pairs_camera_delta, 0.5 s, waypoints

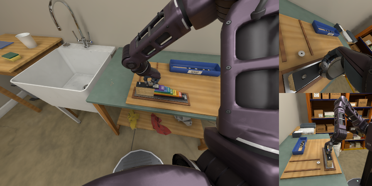R 57 -50 481, 0 62 78, 91 -32 26, 20, tips 13 23 104, 20 56 105, 5 55 105, -8 36 47, -18 35 43. Base. Camera 1305, 0 -62 -79

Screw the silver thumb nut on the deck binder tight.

position x=+0 y=-1 z=-2 rotation rx=+0.0 ry=-28.2 rz=-35.6 grip=+6 thumb thumb_x=+0 thumb_y=-3 thumb_z=+0 index index_x=-1 index_y=+2 index_z=+0 middle middle_x=+0 middle_y=+3 middle_z=+0 ring ring_x=+0 ring_y=+0 ring_z=+0 little little_x=+0 little_y=+0 little_z=+0 | base forward=+0 left=+0 turn_left=+0.0
